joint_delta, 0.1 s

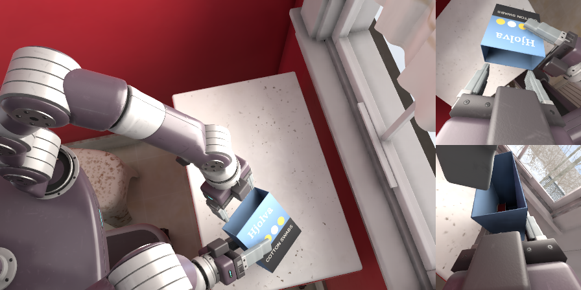R joints -18 29 37 123 -2 -80 -48, 477 -49 886, 89 31 -33, 46 -55 70, 58. L joints -18 13 18 103 13 34 -42, 448 36 957, 17 -19 -97, -77 -64 -1, 79. Torso joints 639. Camera 369 -164 1784, 8 37 -92, 98 -22 0

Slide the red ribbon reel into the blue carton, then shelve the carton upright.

R499502501499501498500495 L548442529570557463401500 T501
